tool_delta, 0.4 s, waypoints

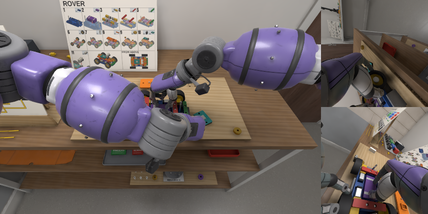R 6 377 325, -1 100 1, -97 -1 25, 10, tips 15 30 124, 15 66 125, 7 44 75, -10 40 66. L 64 397 260, -19 68 71, -97 -26 0, 34, tips 17 -14 125, 15 -81 125, 7 -45 63, -10 -43 56. Base. Head 0 50. Camera 1254, 0 77 64, 100 0 0

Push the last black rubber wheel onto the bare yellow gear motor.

R500500500502500501516t499488502i500505502m500500500r500500501 L499500501500500500504t501503500i500497500m500500500r500500500 B501500500 E501497
